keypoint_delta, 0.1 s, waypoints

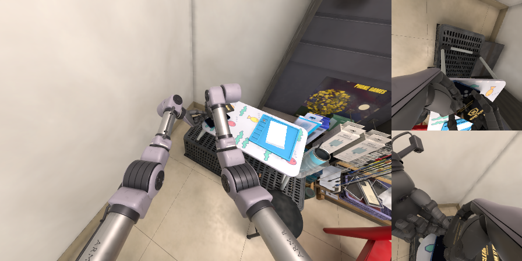R 81 520 510, -6 100 -5, -26 3 97, 62, tips 15 9 124, 24 87 125, 5 85 125, -11 40 59, -27 38 54. L 51 522 503, 96 0 27, 0 -100 0, 0, tips 15 -42 124, 21 -52 125, 5 -52 125, -12 -43 56, -28 -41 51. Base. Head -3 53. Camera 1149, 0 80 60, 100 0 0

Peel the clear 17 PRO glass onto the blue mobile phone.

R499499500499499513505499486t500506500i500496500m500498500r500500499l500500499 L499500500501500499501500499t503477490i499512495m500510494r500501500l500501500 B488480476 E496501
